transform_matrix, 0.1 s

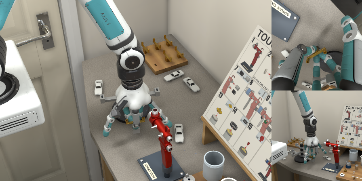R 421 -100 65, 0 -2 -100, 29 96 -1, 8, tips 0 -13 147, 90 -29 145, 8 9 146, -7 9 146, -98 -32 142. Base. Camera 68 -989 1030, 28 70 -66, 91 -41 -4
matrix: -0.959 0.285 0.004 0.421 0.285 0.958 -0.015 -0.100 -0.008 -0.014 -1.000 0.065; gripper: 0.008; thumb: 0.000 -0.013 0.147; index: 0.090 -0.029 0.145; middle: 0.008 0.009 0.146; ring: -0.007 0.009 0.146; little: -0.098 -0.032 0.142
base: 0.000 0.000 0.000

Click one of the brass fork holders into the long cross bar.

matrix: -0.959 0.285 0.003 0.421 0.285 0.959 -0.014 -0.099 -0.007 -0.013 -1.000 0.059; gripper: 0.000; thumb: 0.001 0.005 0.136; middle: 0.007 -0.003 0.140; ring: -0.006 -0.002 0.140; little: -0.100 -0.032 0.140
